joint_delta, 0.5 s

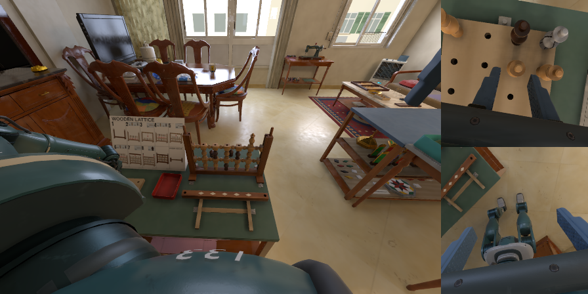R joints 152 27 -121 89 -38 97 -131, 393 -138 590, 0 0 -100, 0 -100 0, 110. L joints 46 93 -97 80 -110 48 -61, 192 708 83, -18 39 -90, 92 40 -1, 38. Torso joints 485. Base. Head 31 41. Camera 102 44 662, 65 39 -65, 52 -86 0

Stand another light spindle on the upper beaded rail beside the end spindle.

L479464483444521459488500 B500500500
